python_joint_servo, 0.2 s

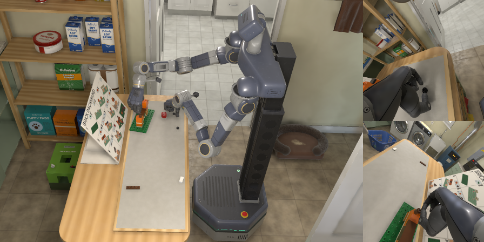R joints 4 69 -49 53 72 -78 -43, 587 49 976, 0 0 -100, 19 98 0, 0, tips 18 40 106, 19 50 107, 7 45 63, -10 43 56, -22 42 51. L joints 16 31 -64 101 32 -76 -3, 403 -68 874, 0 0 -100, -51 86 0, 12, tips 17 -28 106, 17 -66 108, 6 -43 74, -10 -40 66, -21 -39 60. Torso joints 593. Base. Camera 397 1504 2253, -2 -74 -67, -100 -1 4
right.servo_j([0.063, 1.196, -0.858, 0.928, 1.260, -1.366, -0.752])
right.gripper.move(0.000)
right.move_thumb(0.018, 0.040, 0.106)
right.move_index(0.019, 0.050, 0.107)
right.move_middle(0.007, 0.045, 0.063)
right.move_ring(-0.010, 0.043, 0.056)
right.move_little(-0.022, 0.042, 0.051)
left.servo_j([0.287, 0.541, -1.123, 1.763, 0.556, -1.320, -0.045])
left.gripper.move(0.012)
left.move_thumb(0.017, -0.028, 0.106)
left.move_index(0.017, -0.066, 0.108)
left.move_middle(0.006, -0.043, 0.074)
left.move_ring(-0.010, -0.040, 0.066)
left.move_little(-0.021, -0.039, 0.060)
torso.move(0.593)
base.move(0.000, 0.000, 0.000)

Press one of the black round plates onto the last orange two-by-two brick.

right.servo_j([0.060, 1.219, -0.848, 0.931, 1.265, -1.388, -0.738])
right.move_thumb(0.019, 0.047, 0.102)
right.move_index(0.021, 0.044, 0.103)
right.move_ring(-0.010, 0.042, 0.056)
right.move_little(-0.021, 0.042, 0.051)
left.servo_j([0.293, 0.527, -1.130, 1.753, 0.547, -1.303, -0.056])
left.gripper.move(0.013)
left.move_middle(0.007, -0.043, 0.075)
left.move_ring(-0.010, -0.040, 0.067)
